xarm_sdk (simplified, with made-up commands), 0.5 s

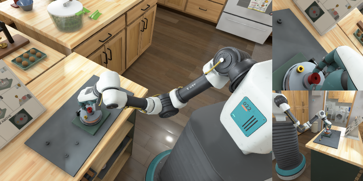R 528 -335 99, 0 0 -100, 87 -50 0, 8, tips 11 31 124, 19 63 126, 7 45 70, -10 42 62, -22 40 56. Camera 505 149 798, -24 -59 -77, -95 31 6
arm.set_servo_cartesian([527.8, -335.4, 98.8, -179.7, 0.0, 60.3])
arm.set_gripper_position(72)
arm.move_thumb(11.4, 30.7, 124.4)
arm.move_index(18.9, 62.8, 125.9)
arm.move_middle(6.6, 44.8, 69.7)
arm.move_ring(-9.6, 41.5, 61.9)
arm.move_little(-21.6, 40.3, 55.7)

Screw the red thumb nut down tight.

arm.set_servo_cartesian([527.7, -334.9, 98.8, -179.7, 0.0, 60.3])
arm.set_gripper_position(143)
arm.move_thumb(15.4, 25.5, 124.5)
arm.move_index(16.3, 68.6, 125.8)
arm.move_middle(6.6, 44.7, 68.9)
arm.move_ring(-9.7, 41.5, 61.2)
arm.move_little(-21.3, 40.4, 55.8)
